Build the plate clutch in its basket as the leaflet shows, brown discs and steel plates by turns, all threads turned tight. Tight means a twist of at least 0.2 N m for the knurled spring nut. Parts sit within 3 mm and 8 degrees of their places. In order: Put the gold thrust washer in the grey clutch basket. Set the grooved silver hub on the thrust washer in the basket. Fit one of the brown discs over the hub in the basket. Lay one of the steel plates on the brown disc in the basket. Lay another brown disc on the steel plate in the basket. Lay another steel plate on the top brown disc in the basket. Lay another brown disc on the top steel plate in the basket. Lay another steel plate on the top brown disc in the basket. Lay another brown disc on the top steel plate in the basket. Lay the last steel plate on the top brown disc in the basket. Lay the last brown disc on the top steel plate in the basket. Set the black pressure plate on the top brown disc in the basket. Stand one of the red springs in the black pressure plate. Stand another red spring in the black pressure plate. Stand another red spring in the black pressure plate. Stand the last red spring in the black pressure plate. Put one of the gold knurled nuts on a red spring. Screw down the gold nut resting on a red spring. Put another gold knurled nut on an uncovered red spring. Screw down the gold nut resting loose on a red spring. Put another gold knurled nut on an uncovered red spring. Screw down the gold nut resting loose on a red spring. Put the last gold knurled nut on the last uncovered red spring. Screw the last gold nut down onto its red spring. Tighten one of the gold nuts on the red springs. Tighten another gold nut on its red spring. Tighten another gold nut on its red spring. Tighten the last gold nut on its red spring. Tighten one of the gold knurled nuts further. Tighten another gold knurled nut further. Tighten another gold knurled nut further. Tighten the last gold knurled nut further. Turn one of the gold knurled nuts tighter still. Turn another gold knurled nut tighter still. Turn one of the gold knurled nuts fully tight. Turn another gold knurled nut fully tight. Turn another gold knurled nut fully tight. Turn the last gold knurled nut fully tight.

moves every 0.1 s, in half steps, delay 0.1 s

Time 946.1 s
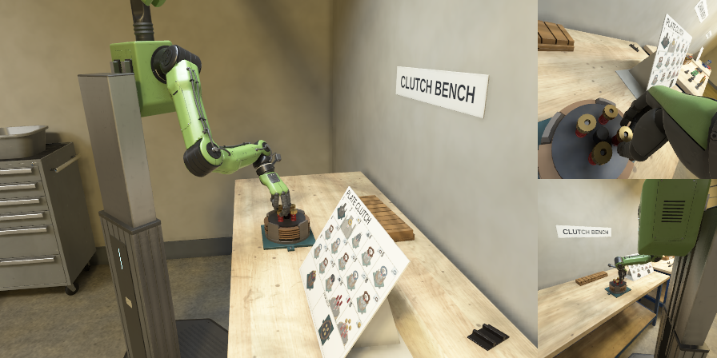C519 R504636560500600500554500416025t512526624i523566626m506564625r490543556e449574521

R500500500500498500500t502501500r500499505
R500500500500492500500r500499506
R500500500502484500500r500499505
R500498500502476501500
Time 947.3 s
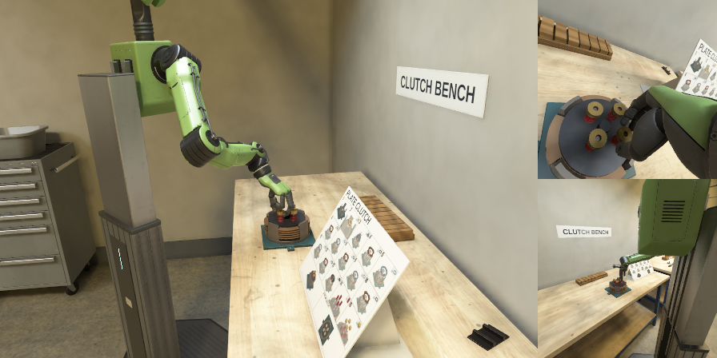C519 R504636560497600501584503447027t515526624i524568626m506568625r490540566e450564510

hold
hold
Rt500504500i500494500m500497501
Rt500505500m500490501
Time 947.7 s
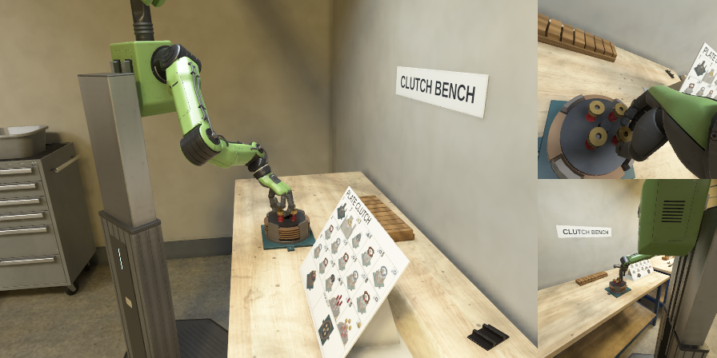C519 R504636560497600501586503450027t515526624i524568626m506568625r490540566e451563509

Rt500505500i500493499m500495500
Rt500499500m500494500
Rt501514496i499492498m500494497r500500499
Rt503528490i497486495m500488494r500500497
Rt504538483i497482493m499484491
R500500500500508500500r500500497
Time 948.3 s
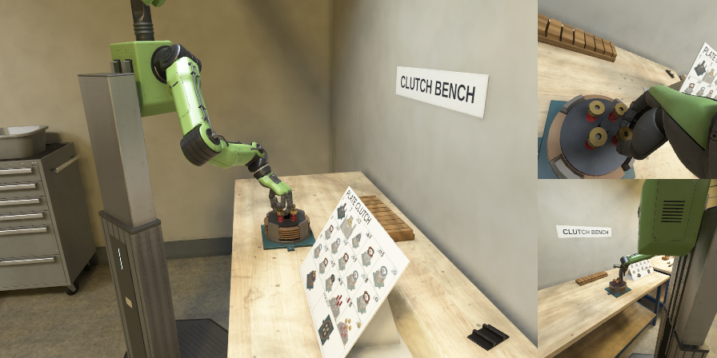C519 R504636560497600501586503450018t515529624i524561626m506561625r490541565e451563509

R500498500500516500500i497481493m500484492r500500497
R500498500500522498500r500500497
R500500500500522498500r500500497
R500500502500522500500
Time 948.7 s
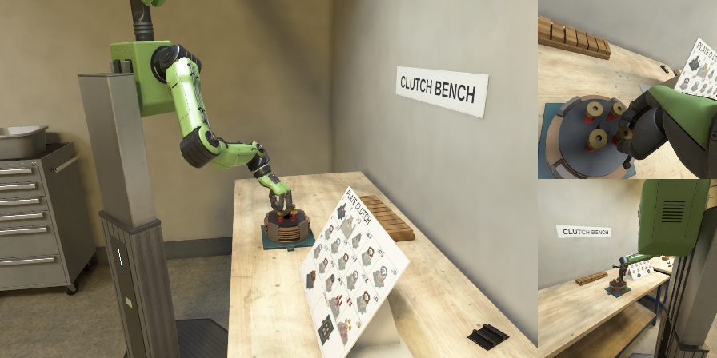C519 R504636560498600501581503441016t515529624i526560626m507560625r490541561e450565511

R500500502500524498500t505535485i495483493m498485493r500501497
R500500502500524498500t507534486i495484494
R500500500498524499500t508532487i495485494r500501498
R500500500498524500500t509531487r500501499
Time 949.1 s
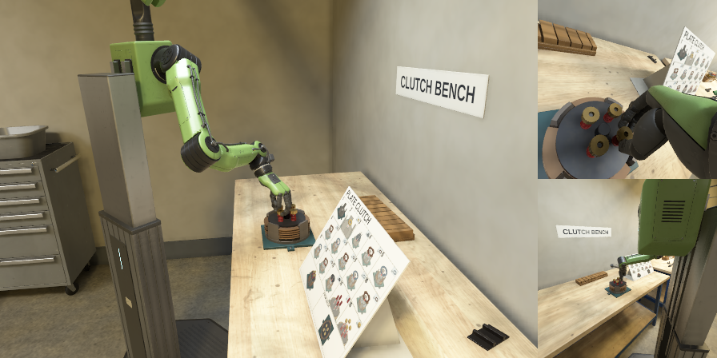C519 R504636560499600502570502429016t512530624i526560625m508562625r490541557e449570515

R500500500498524499500t509531488i496486494m498485493r500501499
R500500500500520498500t510530488r500501499
R500500500500516498500
R500500500498510500500t510531487m498485493
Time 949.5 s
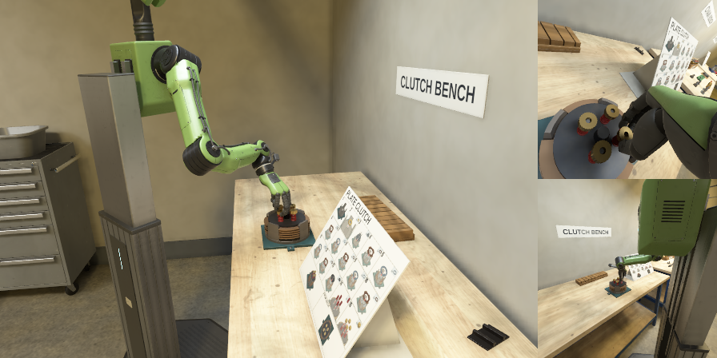C519 R504636560500600501558501418016t512529624i525560625m508561625r490543556e449573519

Rt510533487i496484494
Rt510534485m498484492
Ri496483493
Rt508527490i498487495m499488494
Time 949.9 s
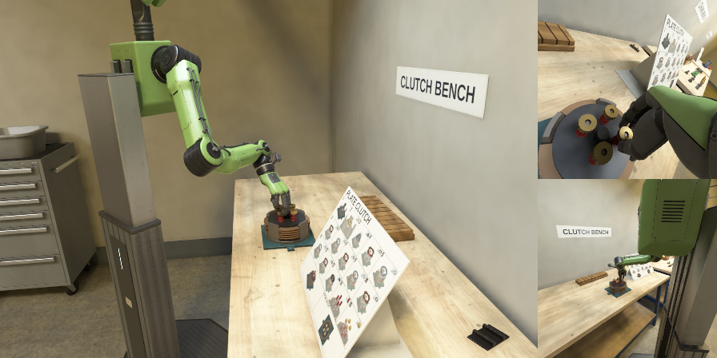C519 R504636560500600500554500416017t513530624i524561626m506561625r490543556e449574521

Rt502509498i500495499m501496499
Rt500499500i500501500m501501500
Rt500498500i499502500m501502500
Rt500497500i499503500m500503500
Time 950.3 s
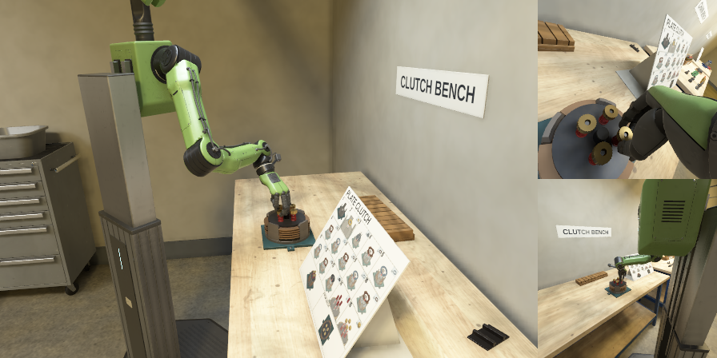C519 R504636560500600500554500416020t513527624i524562626m506562626r490543556e449574521

Rt500497500i500504500m500504500
Rt501497500i500505500m500504500r500498504
Rt502500500r500497506
Rr500498508
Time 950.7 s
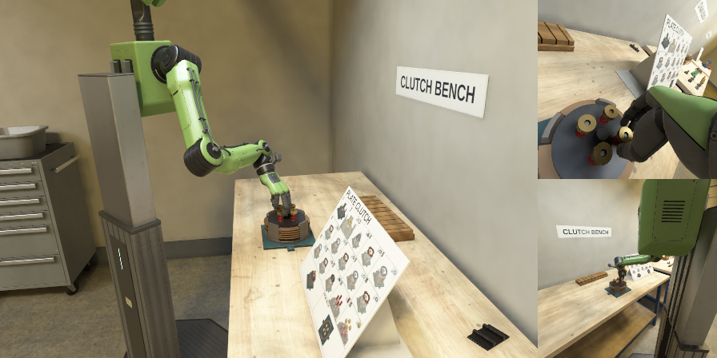C519 R504636560500600500554500416028t513524624i524567626m506567625r490541558e449574521

R500500500502492500500t501502500
R498498500502484500500i500499500r500500504
R498498499502476501500
R498500499500470502500
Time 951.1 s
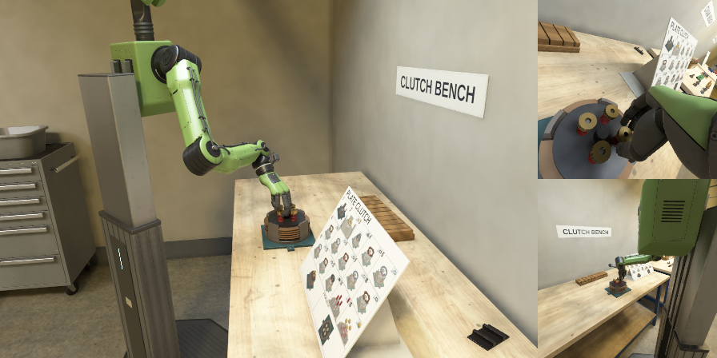C519 R504636560500600501560501420027t514526624i524568626m506567625r490540565e449573519

R498500500500466502500
R500500502502466501500
R500500500502468501500
R500500500500470502500
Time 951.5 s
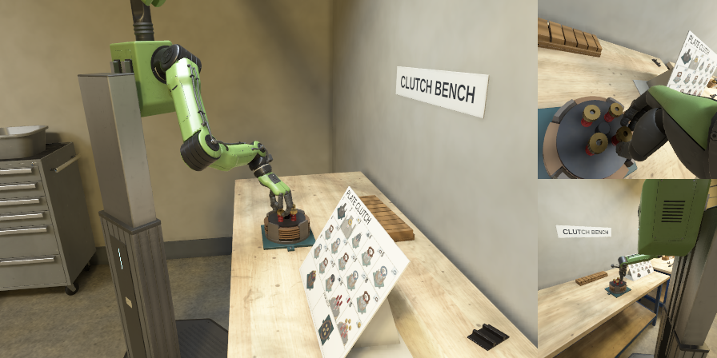C519 R504636560498600501577502437027t514526624i524567626m506567625r490540566e449568513

R498500500500476500500
R498500500500484500500
hold
R500500500500498500500
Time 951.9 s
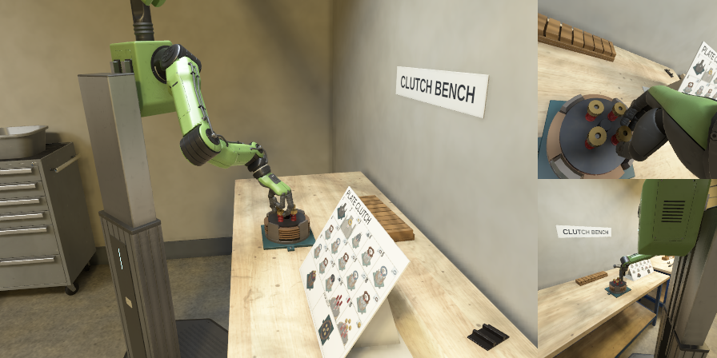C519 R503636560497600501586503449027t514526624i524567626m506567625r490540566e450563509

hold
Rt501505500i500493500m500495500
hold
Rt500505500i500493499m500495500
Rt500500499i500498499m500495500
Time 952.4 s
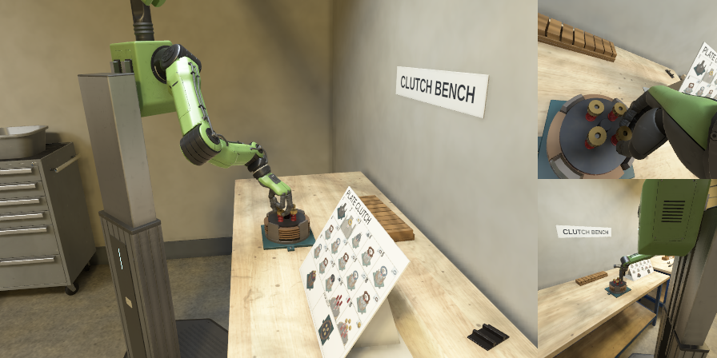C519 R503636560497600501586503450020t515528625i524564627m506563626r490540566e451562509

Rt501509498i499492498m500497499
Rt502523493i497486496m499491496r500501498
R499500502t504533487i496481493m499487493r500500497
Rt503527490i497484494m499490495r500500497
R498500500500504500500r500500497
R498500500500512500500r500500497
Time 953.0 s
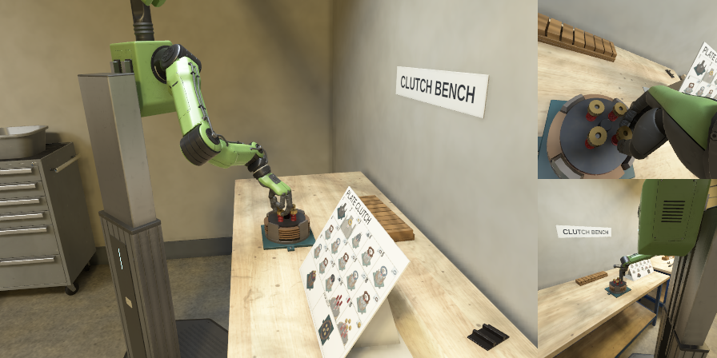C519 R503636560497600501586503450017t514530624i524563626m506561625r490540563e450563509

R500500500500518500500r500500497
R500500500500522498500
R500500500500524498500r500501497
R500500500500524500500t506525491
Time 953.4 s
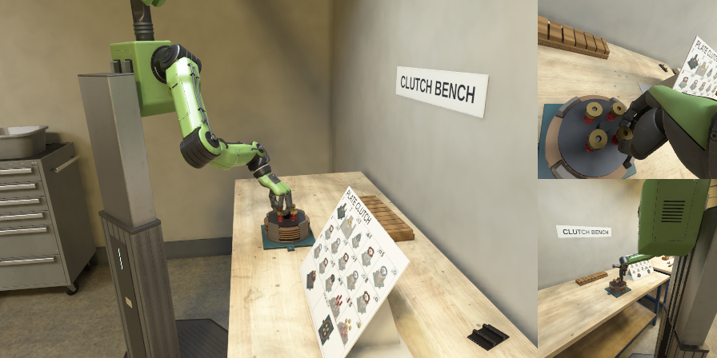C519 R503636560498600501580503440016t513530624i525562626m505560625r490540560e450566512

R500500502498524500500r500501498
R500500500498524500500t508525491i497484494r500501498
R500500500500524498500t509529488i496482493m500489495
R500500500500524498500t510532486i496481492m500488494r500501499
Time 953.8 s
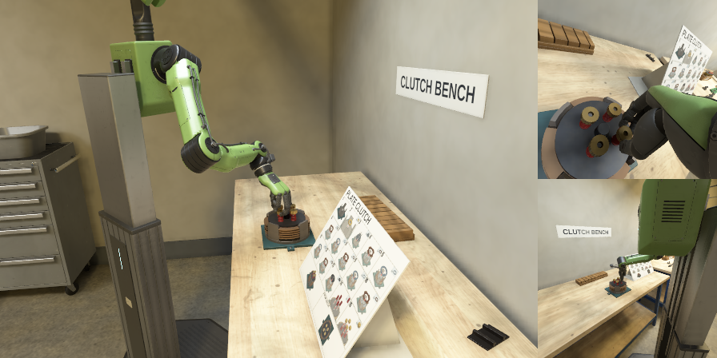C519 R503636560498600501568502427016t511530624i525562626m505560624r490542557e449570516

R500500500500522498500t511535484i495479492m500486493
R500498500498518499500t512534484
R500498502498514500500t514534484
R500500502i497479491
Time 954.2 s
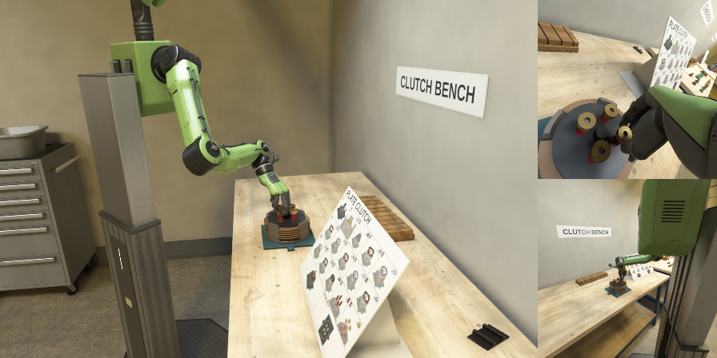C519 R503636560500600501557500418015t509531624i523562626m506560624r490543556e449573519

hold
Rt515533485
Rt515532486i496480492m499487494
Rt508517495i498490497m499494498
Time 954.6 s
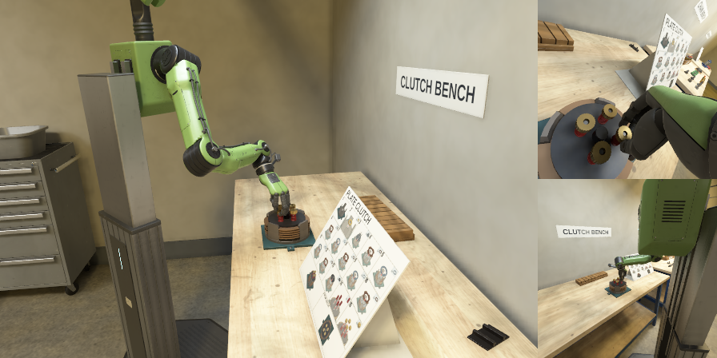C519 R503636560500600500554500416015t510531624i525561626m506560624r490543556e449574520

Rt499500500i499500500m500501500
Rt499499500i500501500m500502500
Rt500498500i500503500m500503500
Rt501497500i500504500m500503500
Rt503496500i499506500m500505500r500499502
Rt505497500i499504499r500499505
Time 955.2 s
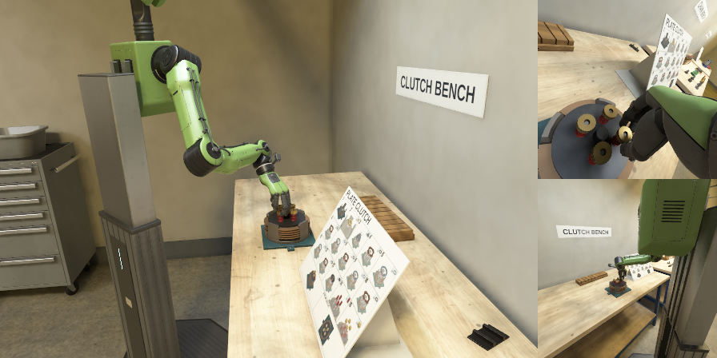C519 R503636560500600500554500416022t509527624i525565626m506564625r490543556e449574521

Rt504499500i499501499r500499506
R500494500500500498500t503501500r500499506
R500482500r500499505
R500474500497500497500r500499504
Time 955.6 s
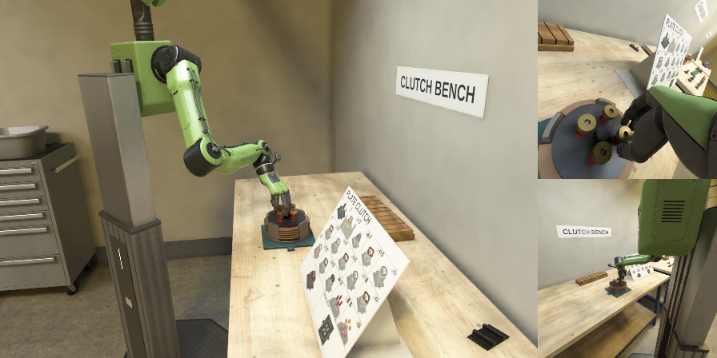C519 R503635560500600500554500416028t514525624i523568625m506568625r490541562e449574521

R499474502
R499482502498500499500
hold
hold
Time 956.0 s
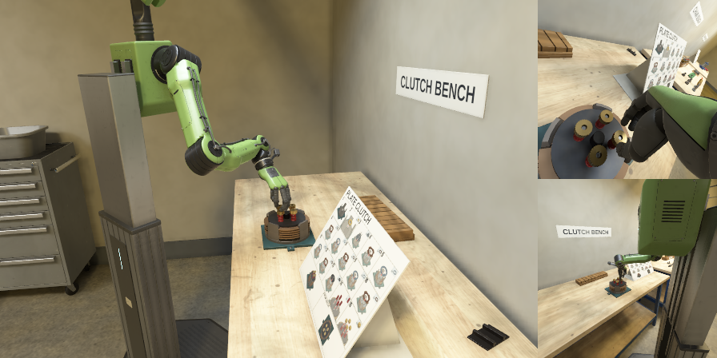C519 R503631560502600499554498416027t514526624i523568625m506568625r490540566e451573520

R500500500
hold
R504498501500496500500
R513498501500488500500
R521498501500478500500
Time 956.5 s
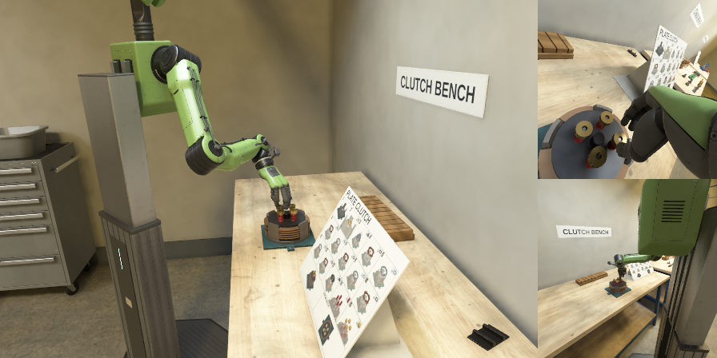C519 R504630560502600498556497417027t514526624i523568625m506568625r490540566e451573519

R527498501500470498500
R528498503500464498500
R526500504498462499500
R523500502498462499500
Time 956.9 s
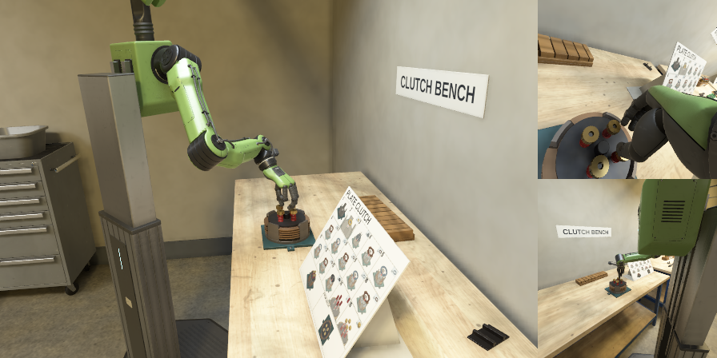C519 R510630561503600498573497432027t514526624i523568625m506568625r490540566e454568516

R521500503500466498500
R519500503500470498500
R515500502500478498500
R508500500500486498500
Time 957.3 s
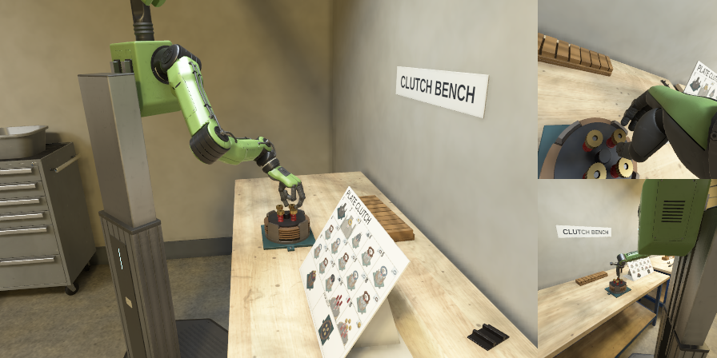C519 R514630561504600498587495451027t514526624i523568625m506568625r490540566e457562512

R502500500500494500500
R500500500
hold
hold
hold
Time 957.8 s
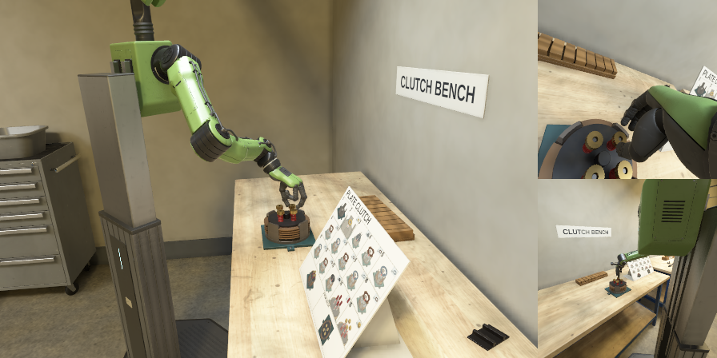C519 R515630561505600498589495454027t514526624i523568625m506568625r490540566e458560510

R500510498500500502500
R497522497501500504500
R497526497503500503500
R500524498503500503500
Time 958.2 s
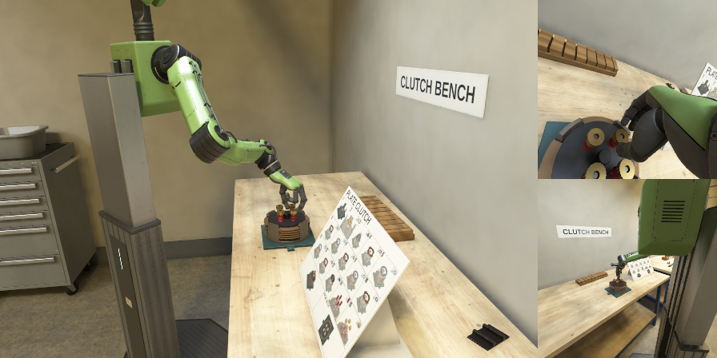C519 R515633561503600499589497454027t514526624i523568625m506568625r490540566e457562511

R500514500
hold
R500500502
Rt501507500i500492500m500493500
Rt501503500i500499500m500499500
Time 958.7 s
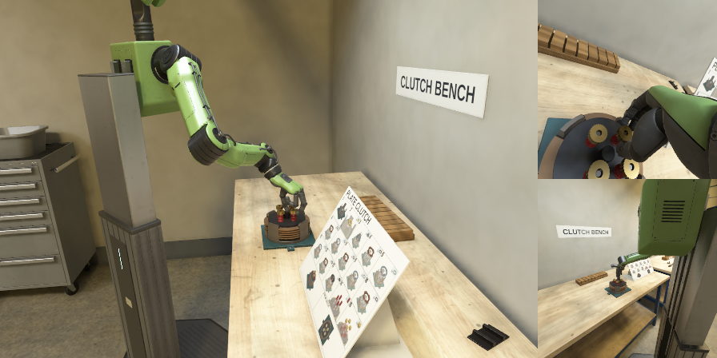C519 R515636561502600499589498454026t514526624i523568625m506567625r490540566e455563512

Rt502514497i499493498m500494498r500500498
Rt503526490i498488495m499490495r500500497
Rt504533485i498483494m499485493r500500497
Rr500500497
R500498500500504500500t503532486i498483494m500486494r500500497
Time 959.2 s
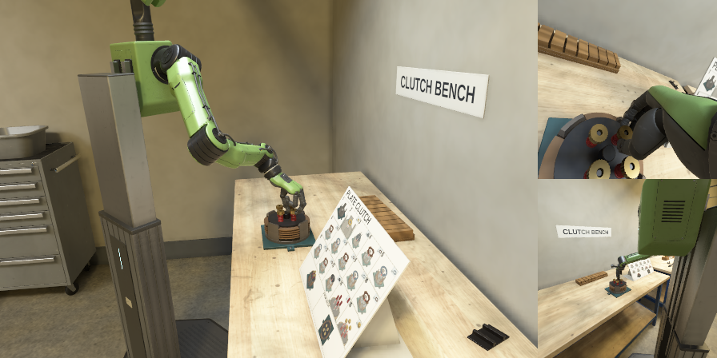C519 R514636561502600500589498454017t515531623i523564625m505563624r490540563e455563512

R502498500500512500500r500500497
R502500500500518500500r500500497
R502500500500522500500r500501497
R502500500500524500500
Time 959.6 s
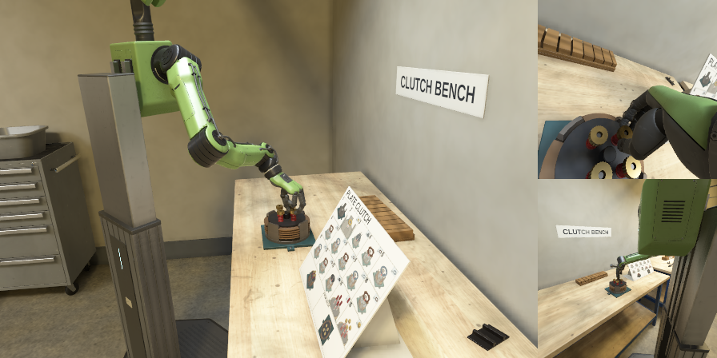C519 R515636561502600500585498448017t514531624i524563625m506562624r490540559e455566513

R502500500498524500500
R500500498498524500500t506532486r500501499
R500500498500524500500
R500500498500524500500t508532485r500501499
